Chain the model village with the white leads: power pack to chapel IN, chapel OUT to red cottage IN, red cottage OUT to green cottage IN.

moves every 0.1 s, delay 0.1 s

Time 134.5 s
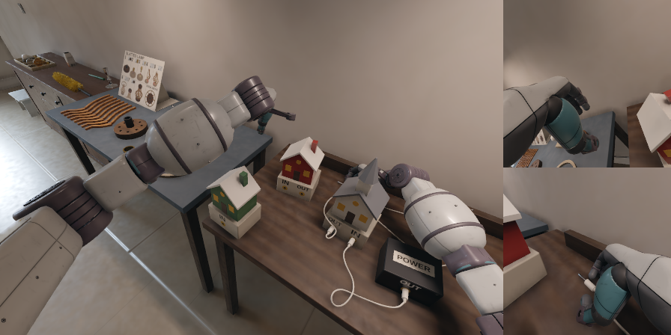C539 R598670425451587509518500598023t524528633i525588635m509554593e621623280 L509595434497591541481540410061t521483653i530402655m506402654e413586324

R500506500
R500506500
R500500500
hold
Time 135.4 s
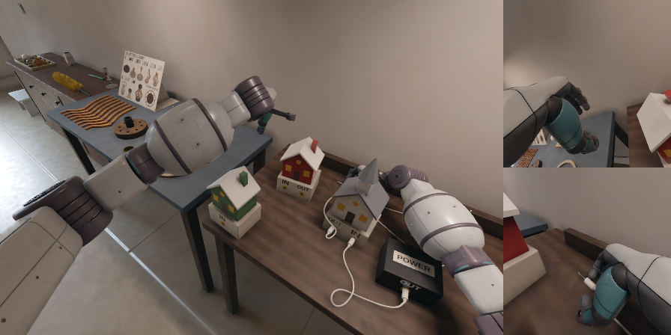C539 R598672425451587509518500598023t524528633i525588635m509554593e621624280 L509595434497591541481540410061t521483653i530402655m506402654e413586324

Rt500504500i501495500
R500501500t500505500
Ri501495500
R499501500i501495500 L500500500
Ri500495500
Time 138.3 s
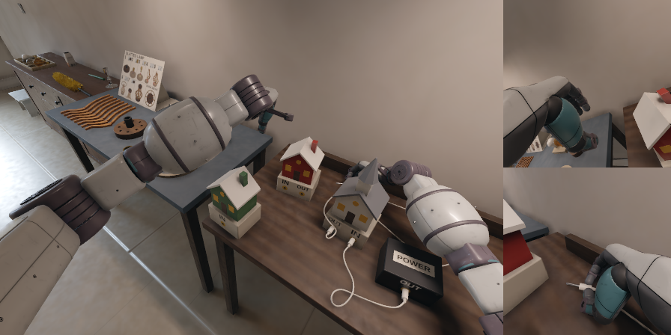C539 R597665425452587509518500598000t523542633i531568636m509556580e622622280 L510595433499591540473539412054t521479653i530405655m506404655e412585324

R501460498502499489500t503510496i498490494m500500499 L504502498498508501500
R501455498503499486500t503512495i501488493 L505502498498509501500
R501452497503499484500t503514494i502486492 L505502498498509501500
R500453496503499484500t504516493i503485491 L506502498499510501500
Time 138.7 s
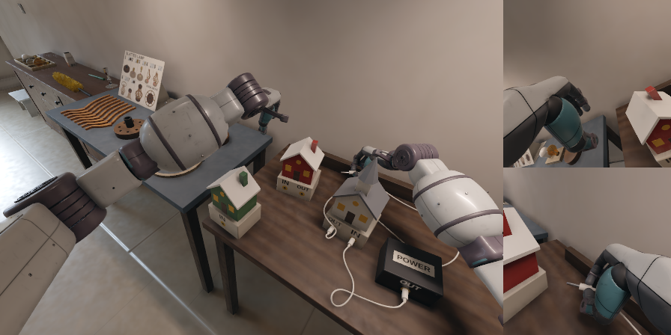C539 R599647424468594513516492598000t523542633i527568636m509556578e628618280 L512597432502592538462536415052t521478653i530405655m506406654e411584324

R499452496503499485500t504518491i503483489 L507501498499511502500
R497453496503500485500t504520489i501481487 L507503497498511502500
R493453495503502484500t504519490 L506503497498510502500
R489455493502504484500 L506503498499510501500
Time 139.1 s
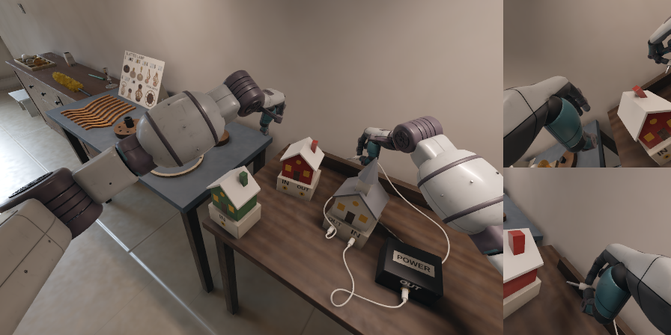C539 R599627422490598517513484598000t523542633i528568636m509556578e633611282 L515597431504593536448533421052t521478653i530405655m506406654e410582324

R481465488501507486500i504481488 L506502498499510501500
R474477483501511488500 L506502498499510502500e498490503
R469499480500513493500 L506502498499511502500
R468518480499513498500 L507501497498511502500
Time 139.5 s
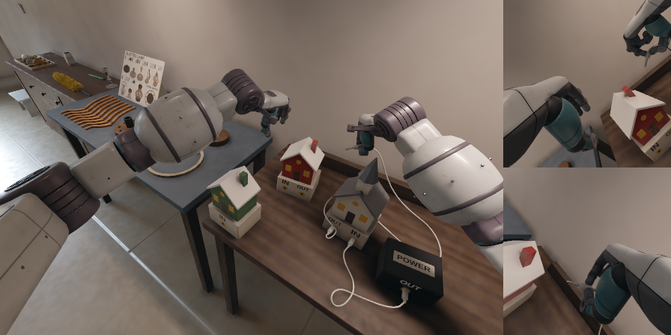C539 R591614416511597520522478595000t524542633i527568636m509556578e632608286 L518598430507594534436530429052t521478653i530405655m506406654e409579325

R469531480498513501500 L507503497498510502500
R471534480498513502500 L508501498499510502500
R471534480499512502500 L507502498499511502500
R470535480499512502500e477522496 L507502498499511502500
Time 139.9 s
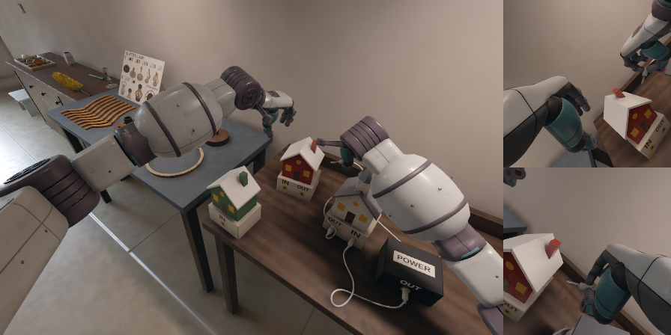C539 R580624409513598517538479590000t524542633i527568636m509556578e623617286 L521599429508595531426527438052t521478653i530405655m506406654e410575326

R471534481498512502500 L507502497499510502500
R471534481498512502500 L507502498499510502500
R471534481499512502500 L506503498499510502500
R471534480499512502500 L506503498499510502500
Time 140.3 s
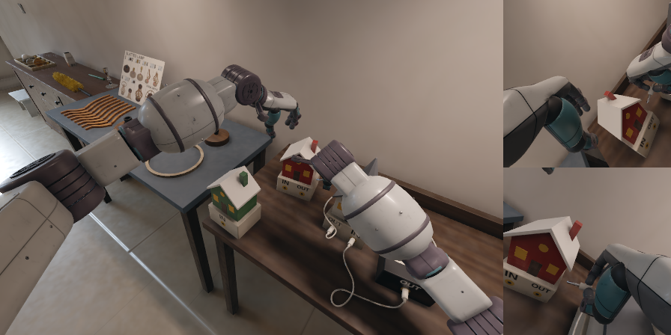C539 R566640399512598513556482581000t524542633i527568636m509556578e613627284 L525600428510595528415523452052t521478653i530405655m506406654e412574328

R472532481499513503500 L507502497500510502500
R472532481499513504500e470519494 L507502497500511502500
R473529485500514505500e470517494 L507503497499511502500
R476523490501515507500t505518491i504483488e469516495 L507502498499510503500
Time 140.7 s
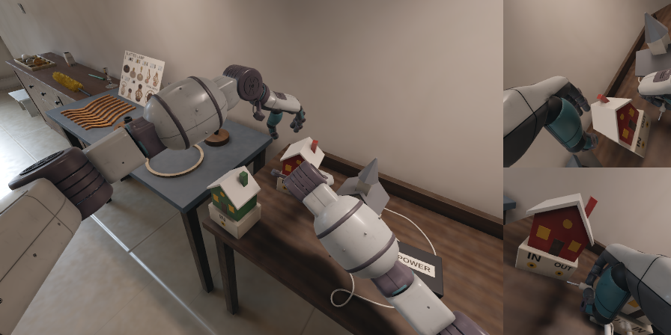C539 R554654391509599511571486569000t524542633i527568636m509556578e600637281 L527601427511596526408520466052t521478653i530405655m506406654e416573329

R481515497502515510500t504514493i503486491 L508502498499510503500
R487508502504514512500t504511495i502489493m500500499 L507504498499510502500
R490503506505513512500t504509497i502491495 L506503498500510502500
R491501506505512512500t503511496i502489494 L507502497500510503500
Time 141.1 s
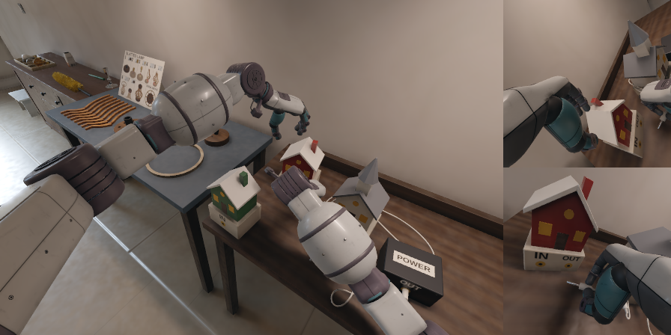C539 R546659390496599515586496551000t525542633i527568636m509556578e587643279 L530602426512596524403517480052t521478653i530405655m506406654e421572331

R491500507505513513500t503510496i502490494 L507502498500510503500
R491500507505513513500m500500501 L507502498500510502500
R491501507505513512500 L507503498499510502500
R491501506505513512500t503512495i503488493 L506503498499510503500
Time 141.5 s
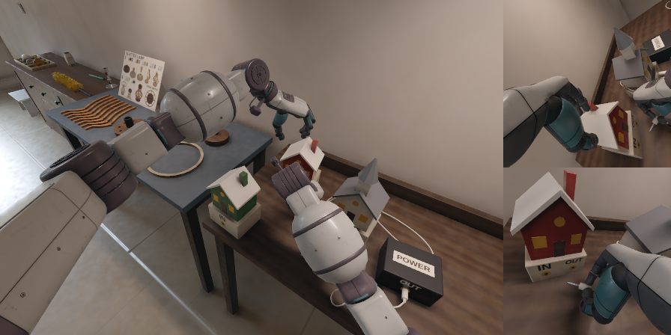C539 R542659393483596522593508536000t525542633i527568636m509556578e577646277 L533603425512597523401514493052t521478653i530405655m506406654e427571332

R490500505504513511500t503514494i503486492e478505498 L507502498500511503500
R489500504504514511500t503516493i503485490e477504499 L507502498501511503500
R488500503504515510500t503513494i501487492m500500499 L508503498500510503500
R488500502503516509500t503512495i502488493 L507503497500510503500
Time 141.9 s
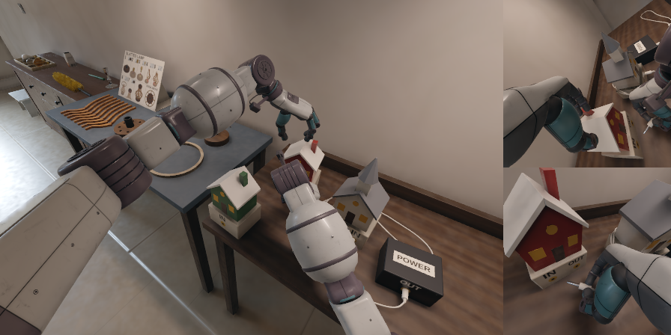C539 R537659396471589535596525516000t525542633i527568636m509556578e567649276 L536604424512597521401509511052t521478653i530405655m506406654e434570334

R487500501503516509500 L507503497500510502500
R487500501503516509500t503510495 L506502498500510502500
R487500501502516508500t503512494m500500501 L507503498501510503500
R487499501502517508500t500510495i502489494e472499500 L507502498501510503500
